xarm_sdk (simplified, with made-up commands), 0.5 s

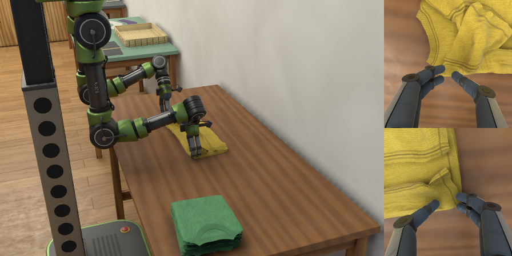R 428 -180 20, 5 0 -100, -4 -100 0, 31, tips 0 -25 145, 12 23 146, -12 24 147. L 407 156 51, 0 0 -100, 0 -100 0, 12, tips 0 15 146, 12 -14 147, -12 -14 146. Base. Camera -49 -1675 876, 27 86 -43, 95 -31 -3
right.set_servo_cartesian([428.4, -180.2, 19.6, -179.9, -3.0, -2.1])
right.set_gripper_position(212)
right.move_thumb(0.0, -25.1, 145.4)
right.move_index(11.5, 23.3, 146.3)
right.move_middle(-11.5, 23.6, 146.7)
left.set_servo_cartesian([407.3, 155.9, 51.4, 179.8, -0.1, -0.3])
left.set_gripper_position(83)
left.move_thumb(0.0, 15.3, 145.6)
left.move_index(11.5, -14.0, 146.5)
left.move_middle(-11.5, -14.2, 146.4)
base.move(0.0, 0.0, 0.0)

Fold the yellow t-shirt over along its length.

right.set_servo_cartesian([428.4, -176.6, 15.9, -179.9, -2.9, -2.1])
right.set_gripper_position(149)
right.move_thumb(0.0, -20.1, 145.3)
right.move_index(11.5, 19.6, 147.0)
right.move_middle(-11.5, 18.6, 146.7)
left.set_servo_cartesian([407.0, 156.5, 50.8, 179.8, 0.0, -0.2])
left.set_gripper_position(87)
left.move_thumb(0.0, 15.5, 145.6)
left.move_index(11.5, -14.2, 146.5)
left.move_middle(-11.5, -14.6, 146.6)
base.move(0.1, 0.2, 0.0)
